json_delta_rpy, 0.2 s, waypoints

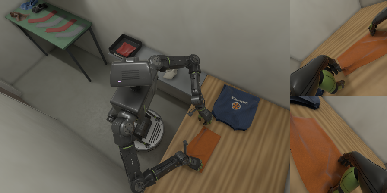R 511 -190 17, 6 0 -100, 99 16 6, 83, tips 15 -6 123, 21 92 125, 4 93 125, -13 93 122, -28 95 107. L 488 97 97, 7 -5 -100, -95 31 -9, 25, tips 15 -27 124, 21 -67 125, 4 -67 125, -12 -67 122, -28 -68 109. Base. Camera 251 -325 1170, -21 38 -90, 92 39 -4

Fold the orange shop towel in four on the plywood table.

{"right": {"position": {"x": 3.7, "y": 0.6, "z": -1.6}, "rotation": {"roll": 0.0, "pitch": -0.1, "yaw": 0.0}, "grip": 0.80, "thumb": {"thumb_x": 0.0, "thumb_y": 7.0, "thumb_z": 1.0}, "index": {"index_x": -0.1, "index_y": 0.2, "index_z": 0.0}, "middle": {"middle_x": 0.1, "middle_y": 0.2, "middle_z": -0.3}, "ring": {"ring_x": 0.0, "ring_y": 0.2, "ring_z": 0.0}, "little": {"little_x": 0.2, "little_y": -0.4, "little_z": 0.0}}, "left": {"position": {"x": 0.3, "y": 0.1, "z": -0.2}, "grip": 0.25, "thumb": {"thumb_x": 0.0, "thumb_y": 0.6, "thumb_z": -0.2}, "index": {"index_x": 0.0, "index_y": 0.2, "index_z": 0.0}, "middle": {"middle_x": 0.0, "middle_y": 0.1, "middle_z": 0.0}, "ring": {"ring_x": -0.5, "ring_y": -0.2, "ring_z": 0.1}, "little": {"little_x": 0.1, "little_y": -0.1, "little_z": 0.0}}}
